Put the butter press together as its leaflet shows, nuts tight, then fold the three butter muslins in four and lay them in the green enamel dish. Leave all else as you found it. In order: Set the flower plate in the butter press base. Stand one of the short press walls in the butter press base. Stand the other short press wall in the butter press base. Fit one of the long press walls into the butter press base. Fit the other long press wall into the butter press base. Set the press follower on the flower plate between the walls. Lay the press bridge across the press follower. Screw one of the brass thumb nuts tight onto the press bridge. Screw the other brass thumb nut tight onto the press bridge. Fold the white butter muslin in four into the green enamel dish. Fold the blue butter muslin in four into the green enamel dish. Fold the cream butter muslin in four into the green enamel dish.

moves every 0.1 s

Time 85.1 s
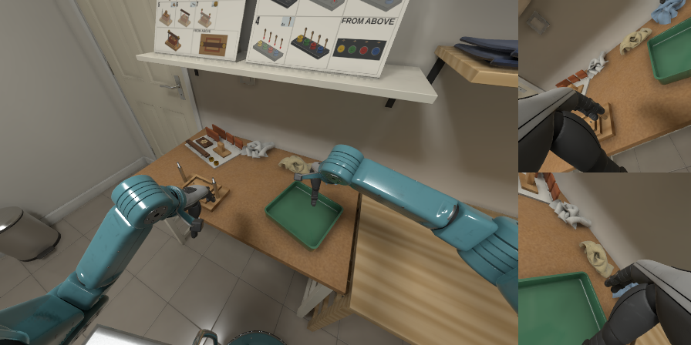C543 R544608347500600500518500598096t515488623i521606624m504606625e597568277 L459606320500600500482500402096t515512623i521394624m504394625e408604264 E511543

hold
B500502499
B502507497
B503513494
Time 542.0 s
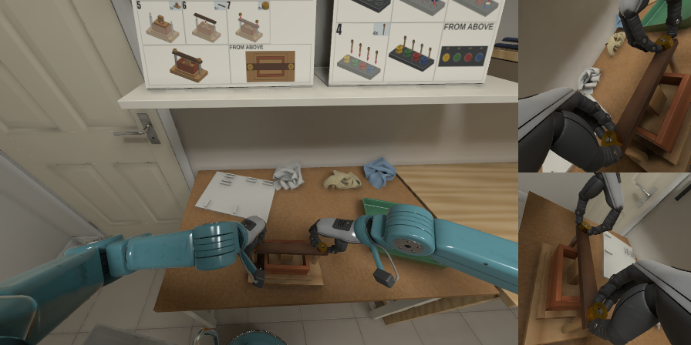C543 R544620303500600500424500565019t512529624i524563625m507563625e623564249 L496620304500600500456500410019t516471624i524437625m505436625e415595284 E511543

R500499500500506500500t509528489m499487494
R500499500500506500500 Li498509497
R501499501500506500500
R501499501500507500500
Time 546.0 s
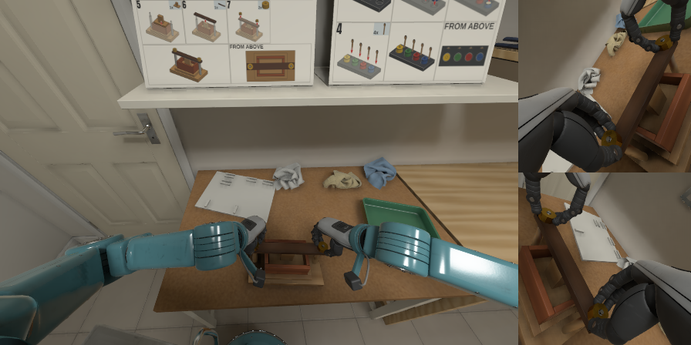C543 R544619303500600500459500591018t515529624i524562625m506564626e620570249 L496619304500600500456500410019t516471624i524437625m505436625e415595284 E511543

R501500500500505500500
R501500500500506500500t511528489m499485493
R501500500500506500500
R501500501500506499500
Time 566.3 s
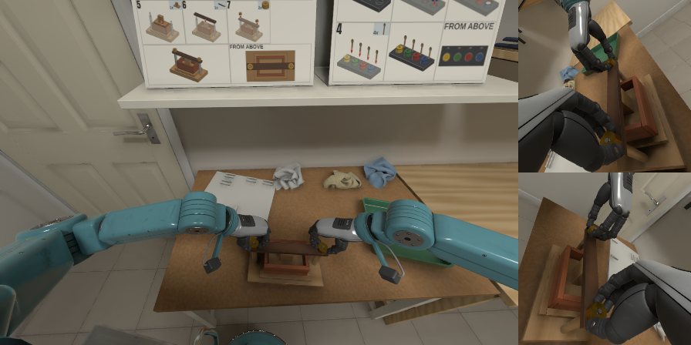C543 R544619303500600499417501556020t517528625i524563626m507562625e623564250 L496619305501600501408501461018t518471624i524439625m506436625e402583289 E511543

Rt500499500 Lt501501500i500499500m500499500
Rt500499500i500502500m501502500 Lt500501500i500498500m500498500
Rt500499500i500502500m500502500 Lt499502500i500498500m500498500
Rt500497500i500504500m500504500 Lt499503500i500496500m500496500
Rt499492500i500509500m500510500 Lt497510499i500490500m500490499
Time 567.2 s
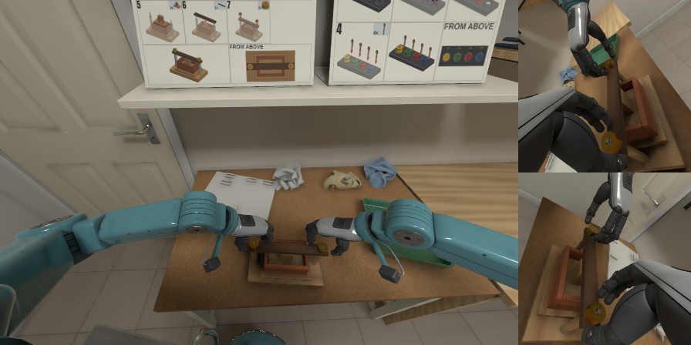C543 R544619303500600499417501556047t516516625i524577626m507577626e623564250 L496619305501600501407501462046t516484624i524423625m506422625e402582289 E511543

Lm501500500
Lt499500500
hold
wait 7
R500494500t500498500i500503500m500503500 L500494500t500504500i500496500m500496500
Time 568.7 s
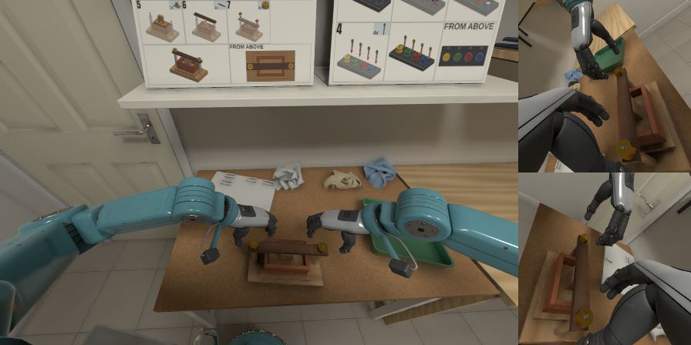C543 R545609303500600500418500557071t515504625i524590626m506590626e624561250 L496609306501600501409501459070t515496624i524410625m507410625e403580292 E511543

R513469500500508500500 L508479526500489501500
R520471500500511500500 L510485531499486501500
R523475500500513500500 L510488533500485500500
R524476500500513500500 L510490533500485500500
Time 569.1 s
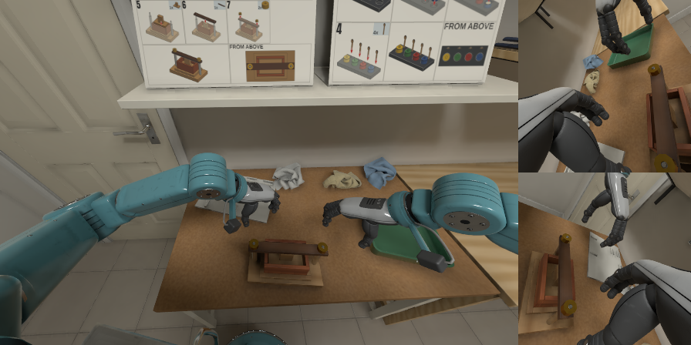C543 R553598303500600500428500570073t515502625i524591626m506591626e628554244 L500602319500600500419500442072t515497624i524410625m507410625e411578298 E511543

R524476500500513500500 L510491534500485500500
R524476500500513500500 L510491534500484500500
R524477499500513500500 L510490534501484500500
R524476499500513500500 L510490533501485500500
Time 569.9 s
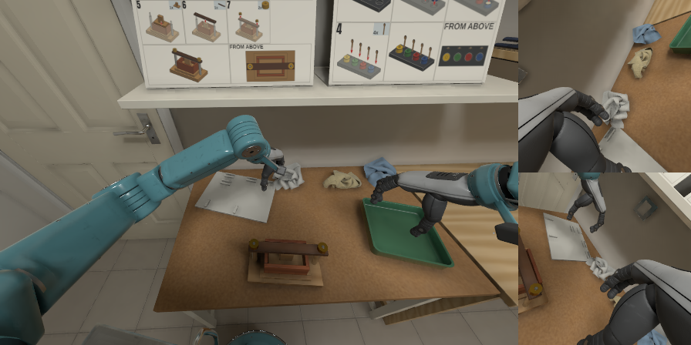C543 R574577303500600500461500592074t515502625i524591626m506591626e633543230 L509594348500600499452499412072t515497624i524410625m507410625e430572307 E511543

R517484500500509500500 L507493524501489500500e516489507
R512487500500507500500 L505495518500492500500
R509491500500505500500 L503496513501495500500
R505495500 L502498506501497500500
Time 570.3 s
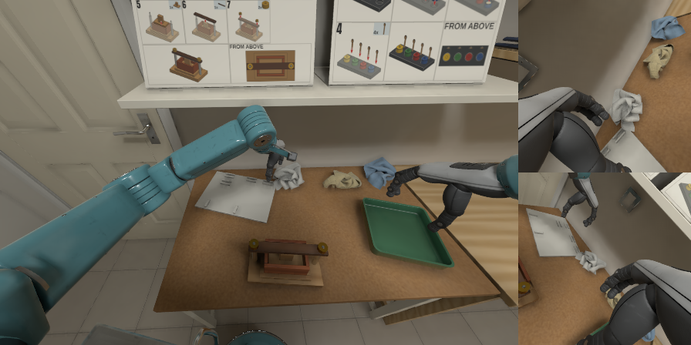C543 R579572303500600500469500595074t515502625i524591626m506591626e634541227 L511592355500600500462500408072t515497624i524410625m507410625e436569309 E511543

hold
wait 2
Li500499500m500499500
Lt500504500i500495501m499497500
Lt500509500i498493501m499492500
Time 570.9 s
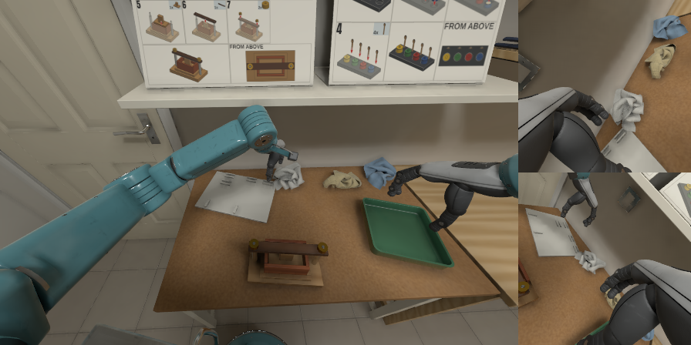C543 R579572303500600500469500595074t515502625i524591626m506591626e634541227 L511592355500600500463500407077t515499624i524406626m506408625e437568310 E511543

Lt500513499i498488499m498488500
Lt500511498i498492499m498487500
Li499493499
hold
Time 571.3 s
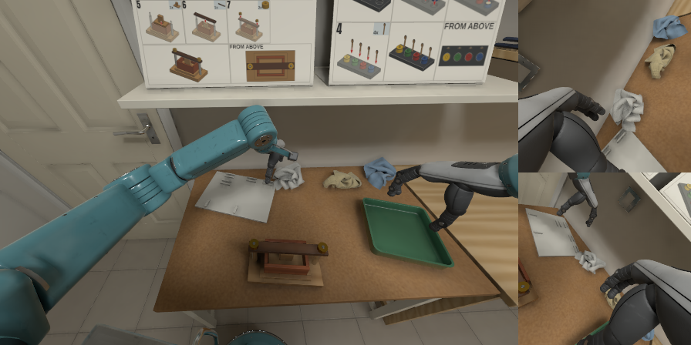C543 R579572303500600500469500595074t515502625i524591626m506591626e634541227 L511592355500600500462500407096t515512623i521395624m504394625e437568310 E511543

hold
Li500499500
hold
Rt500499500i500502500m500501500
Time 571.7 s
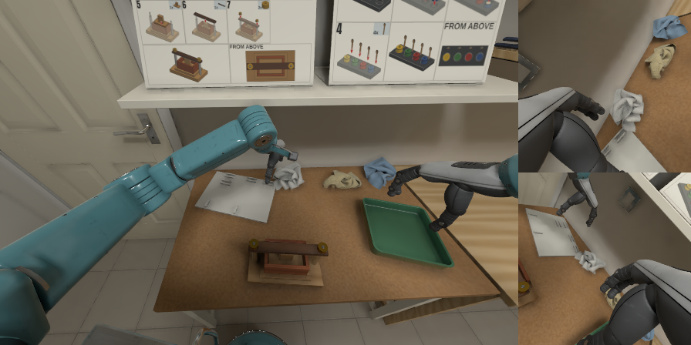C543 R579572303500600500469500595074t515502625i524591626m506591626e634541227 L511592355500600500462500407096t515512623i521395624m504394625e437568310 E511543

Rt500494500i499507500m500505500
Rt500489499i498509500m499510500
Rt500488499i498509500m498513500
Rt500491498i498508498m498511499
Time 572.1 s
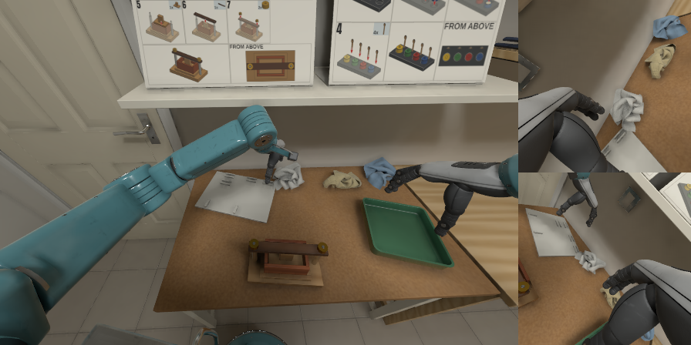C543 R579572303500600500469500595096t515490624i522602625m505603626e634541227 L511592355500600500462500407096t515512623i521394624m504394625e437568310 E511543

hold
hold
hold
hold
R500502500 L500502501
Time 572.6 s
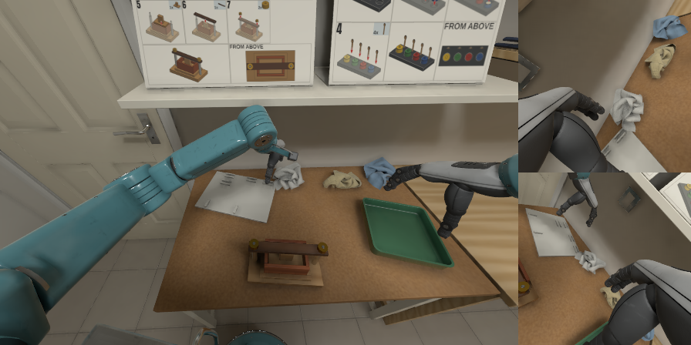C543 R579572303500600500469500595096t515488623i521605624m504607625e634541227 L511592355500600500462500407096t515512623i521394624m504394625e437568310 E511543

R500508501e500509503 L500508501e504514499
R500516501e501520505 L500516501e507529498
R500523501499500500500e501528505 L501524501499500500500e508537499
R500527501e501530504 L501528501e507538499
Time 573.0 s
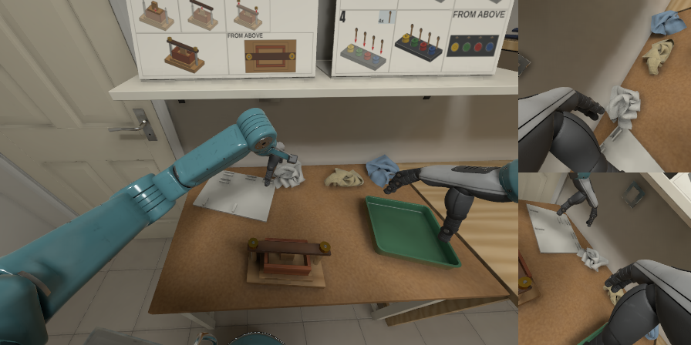C543 R578573301500600499469501595096t515488623i521605624m504607625e633542226 L511594353500600499462499407096t515512623i521394624m504394625e438572306 E511543

R500527500e501529503 L500527500e506537499
R500525500e501526502 L500524499e505534500
R500521500e501524502 L500521500e504530502
R500520500e501523503 L500520500e505529502
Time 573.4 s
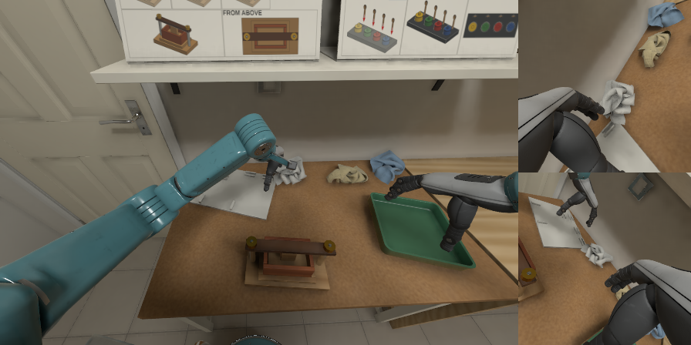C543 R578574297500600499469500595096t515488623i521605624m504607625e633544223 L510595349500600499463499407096t515512623i521394624m504394625e440577303 E511543

R501520500e502523502 L500520500e505529502
R500520499e502523502 L500520499e506530501
R500517499e502522503 L500516500e507529502
R500510499e501519504 L500510500e509525502
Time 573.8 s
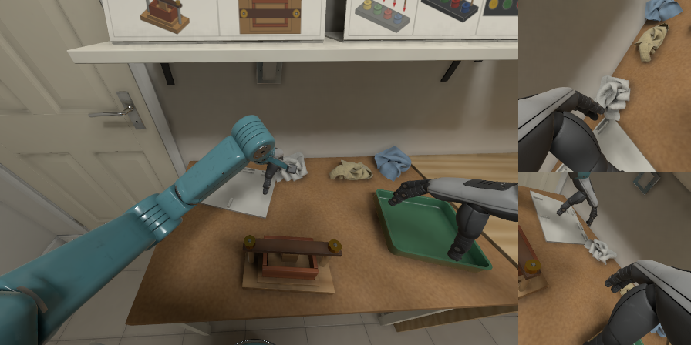C543 R577573293500600499469501595096t515488623i521605624m504607625e633544220 L509593345500600499462499407096t515512623i521394624m504394625e442581300 E511543

R500503499501500500500e501511503 L500503499501500500500e508514500
L500499499
hold
hold
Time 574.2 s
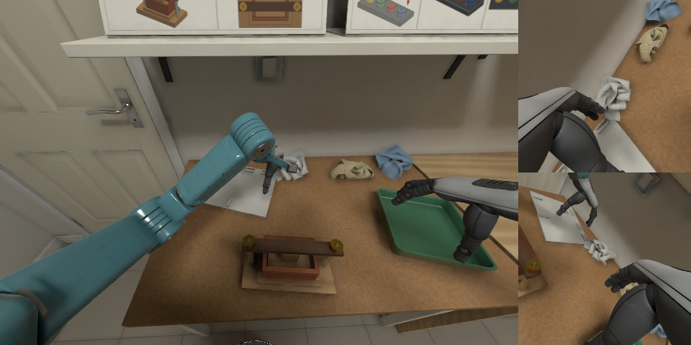C543 R577571292500600500469500595096t515488623i521605624m504607625e633546220 L509591344500600500462500407096t515512623i521394624m504394625e443583299 E511543

hold
hold
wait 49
Lt500498501i500502501
L501502502t500487502i500510501m500506500
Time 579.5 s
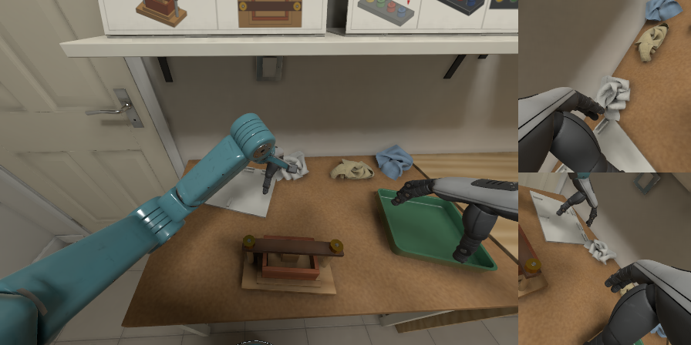C543 R577572292500600500469500595096t515488623i521605624m504607625e633546220 L509592344500600500462500407096t515512623i521394624m504394625e443583299 E511543

L502504505500499500500t500482502i500515501m500512500e498496503
L504506509500498500500i500512500m500512500e497492506
L505508512500497500500t500489500i500510500m500512500e496489507
L505510513500496500500t500489500i500512500m500512500e498489507
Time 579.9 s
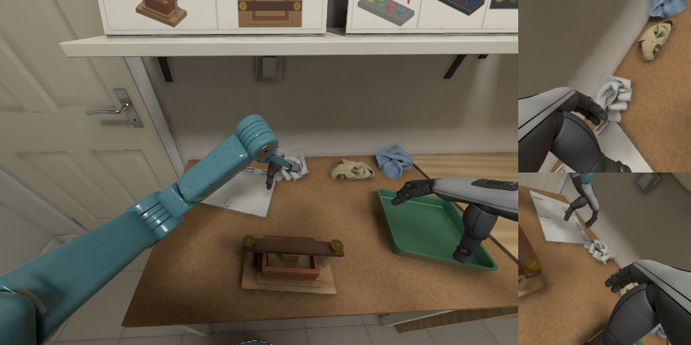C543 R577572292500600500469500595096t515488623i521605624m504607625e633546220 L511594348500600500465500406070t515494625i521410625m504407625e442580301 E511543

L505510514500496500500t500488500i500512500m500512500e502493504
L506511515500496500500t500489500i500511500m500512500
L507511515500496500500t500491500i500511500m500512500
L506511515500496500500t500497500i500505500m500511500
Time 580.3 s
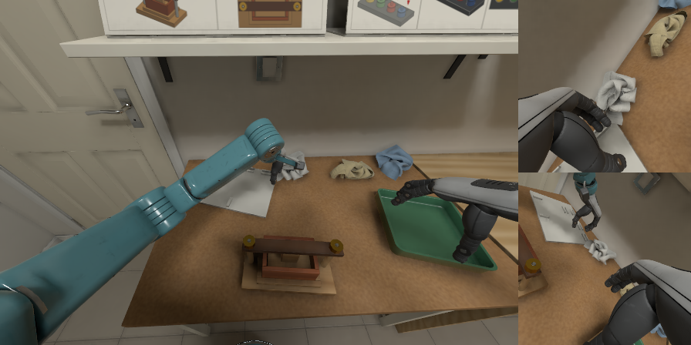C543 R577572292500600500469500595096t515488623i521605624m504607625e633546220 L513599354499600499471499404042t515481625i521425626m504422625e445578302 E511543

L506510515500496499500t500498500i500504500m500505500
L507510515501496499500i500502500m500500499
L507511515501496500500t501492498i500507499m500502499
L506511515500497500500t500498500i500501500m500501500
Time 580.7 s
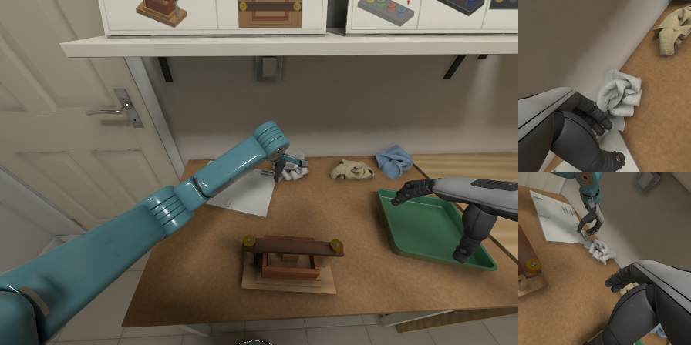C543 R577572292500600500469500595096t515488623i521605624m504607625e633546220 L516603360500600500477499403034t515478624i521430625m504427625e450577302 E511543

L506511515500497500500t501492499i500505499m500504500
L506510515501496500500t500502500i500497500m500501500
L506510514501496500500t500502500
L506511514500496500500
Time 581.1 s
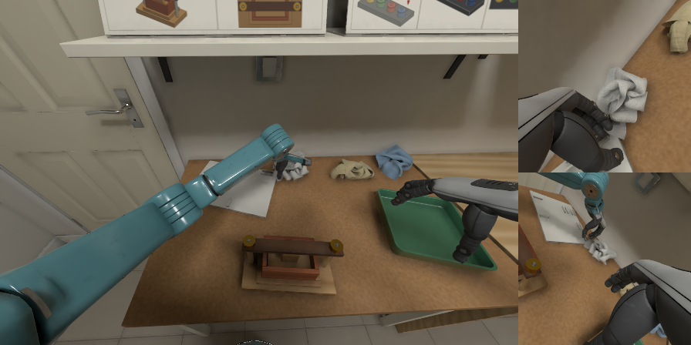C543 R577572292500600500469500595096t515488623i521605624m504607625e633546220 L519608367499600500482499402030t515476624i521431625m504430625e455575302 E511543

L506512514500496500500
L505513513e510491502
L504514512501498500500e507490503
L503516510e506491503
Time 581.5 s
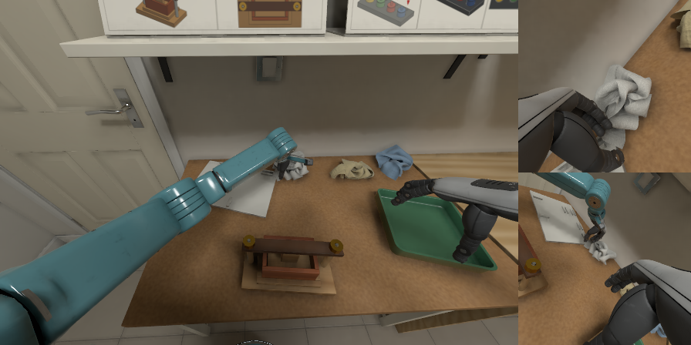C543 R577572292500600500469500595096t515488623i521605624m504607625e633546220 L521614372499600499486499401032t515477624i521429625m504430625e460571303 E511543

L503517507500499499500e505493502
L501516505e504496500
L500513504e504497500
L501510503e504498500
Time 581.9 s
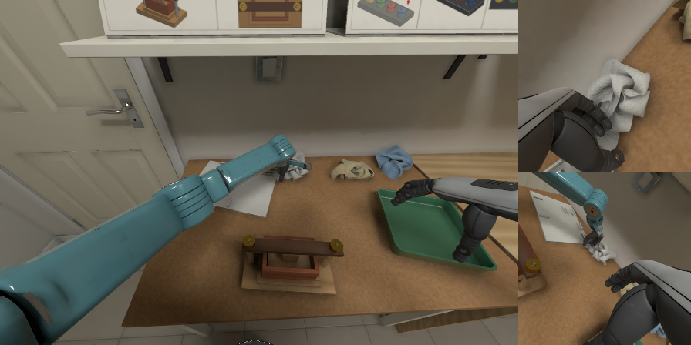C543 R577572292500600500469500595096t515488623i521605624m504607625e633546220 L521620375500600499487499401032t515477624i521429625m504430625e462569303 E511543

L501507502e503498500
L500504501e501499500
Le500499500
L500500500
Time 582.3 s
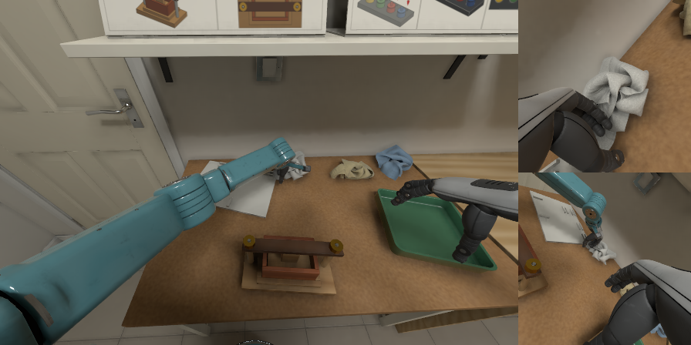C543 R577572293500600500469500595096t515488623i521605624m504607625e633546220 L522622376500600499487500401032t515477624i521429625m504430625e463568303 E511543

hold
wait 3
L500501500
L500502500e499497502
L500503500e499496503
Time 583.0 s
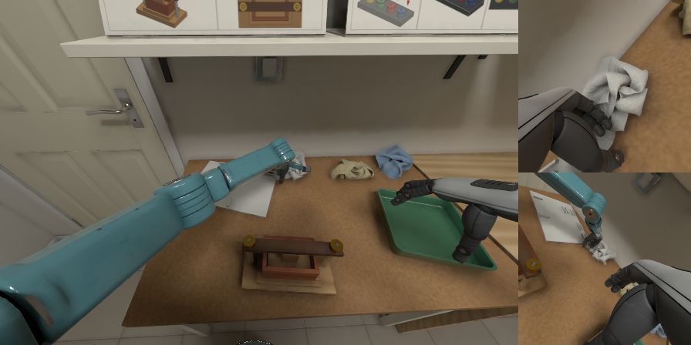C543 R577572292500600500469500595096t515488623i521605624m504607625e633546220 L522623376500600499487500401032t515477624i521429625m504430625e463568303 E511543

L500502501e499497502
L500503500e500498501
L500503500e500498501
L500503500e500497501
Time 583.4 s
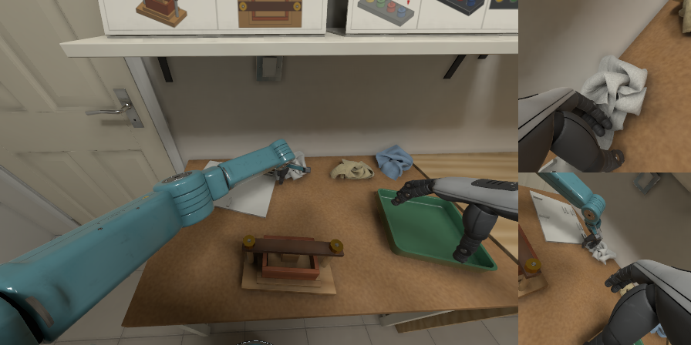C543 R577572292500600500469500595096t515488623i521605624m504607625e633546220 L522624376500600500487500401032t515477624i521429625m504430625e463566304 E511543

L500503500e500498501
L499502501501500501500e500498501
L499502500e500498501
L499503500500499500500m500499501e500497501
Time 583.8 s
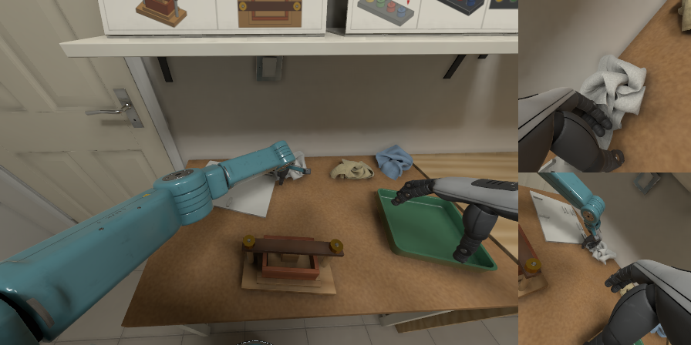C543 R577572292500600500469500595096t515488623i521605624m504607625e633546220 L522625376499600500487500401032t515477624i521429625m504430625e463565305 E511543

Le500497501
L500500500500500500500m499499501
Lm499499501
Li500500501
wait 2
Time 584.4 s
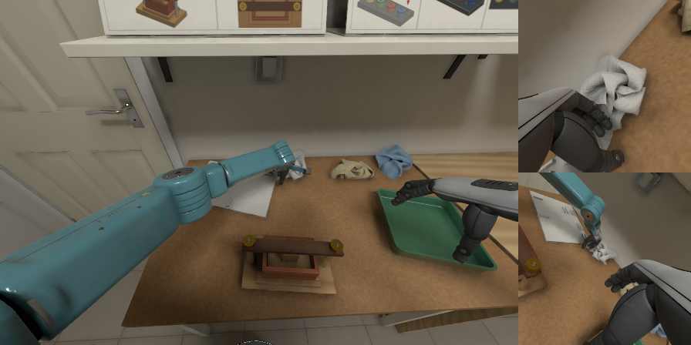C543 R577572292500600500469500595096t515488623i521605624m504607625e633546220 L522624376500600501487501401032t515477624i521430626m504430625e463565305 E511543

Lm500499500
hold
hold
L499501500
hold
Li500500499
hold
hold
Lm499499500
hold
hold
Lm500499500
hold
hold
Li500500501
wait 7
Lm500500501
hold
hold
